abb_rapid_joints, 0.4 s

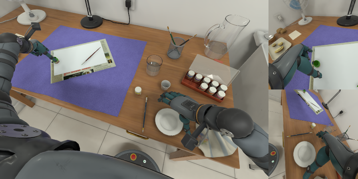R joints 28 48 -44 141 47 -77 19, 318 -66 824, 0 0 -100, 64 77 0, 96, tips 14 -34 109, 21 127 110, 4 127 111, -13 128 107, -30 122 87. L joints 21 64 1 55 53 -53 37, 456 625 817, 30 -17 -94, -50 -87 0, 63, tips 15 6 125, 15 -100 126, 7 -43 74, -10 -40 66, -22 -39 60. Torso joints 655. Camera 119 24 1281, 50 17 -85, 32 -95 0
T_ROB_R: MoveAbsJ [27.6,48.3,-44.1,140.6,47.2,-76.7,19.0], vmax, fine, tool0;
T_ROB_R: g_MoveTo 96.0;
T_ROB_R: Set_thumb [13.7,-33.8,109.0];
T_ROB_R: Set_index [20.9,126.6,110.0];
T_ROB_R: Set_middle [4.3,127.3,110.6];
T_ROB_R: Set_ring [-12.5,128.0,107.4];
T_ROB_R: Set_little [-29.8,121.8,87.3];
T_ROB_L: MoveAbsJ [21.0,63.7,0.9,55.3,52.8,-52.6,36.7], vmax, fine, tool0;
T_ROB_L: g_MoveTo 62.6;
T_ROB_L: Set_thumb [15.3,6.0,124.5];
T_ROB_L: Set_index [14.6,-99.8,125.6];
T_ROB_L: Set_middle [6.5,-43.4,74.0];
T_ROB_L: Set_ring [-10.3,-40.2,65.5];
T_ROB_L: Set_little [-21.7,-38.6,59.9];
Set_torso [654.8];

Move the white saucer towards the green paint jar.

T_ROB_R: MoveAbsJ [21.2,48.9,-47.1,137.2,40.2,-69.6,16.5], vmax, fine, tool0;
T_ROB_R: Set_thumb [14.9,-30.4,111.8];
T_ROB_R: Set_index [20.8,122.1,113.1];
T_ROB_R: Set_middle [3.8,124.0,113.4];
T_ROB_R: Set_ring [-12.6,122.6,111.1];
T_ROB_R: Set_little [-28.5,118.0,91.3];
T_ROB_L: g_MoveTo 62.5;
T_ROB_L: Set_thumb [15.4,6.0,124.5];
T_ROB_L: Set_index [14.7,-99.7,125.6];
T_ROB_L: Set_middle [6.5,-43.4,74.1];
T_ROB_L: Set_ring [-10.4,-41.0,64.7];
T_ROB_L: Set_little [-21.4,-38.6,59.9];
